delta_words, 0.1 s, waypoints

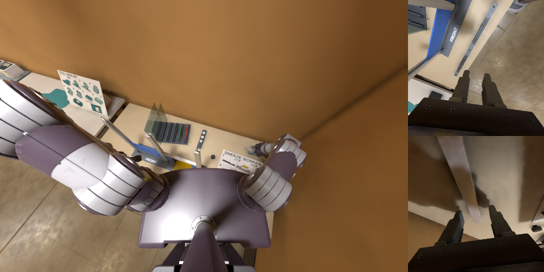R 376 1008 408, -42 86 28, -58 -1 -81, 52. L -383 644 165, -22 98 3, 1 4 -100, 28. Base. Head 0 62. Camera 1774, 0 88 47, 100 0 0

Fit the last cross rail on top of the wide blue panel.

R left 2 down 6 away 2 tipright 1 L left 1 tipaway 0 B500500500 E501500
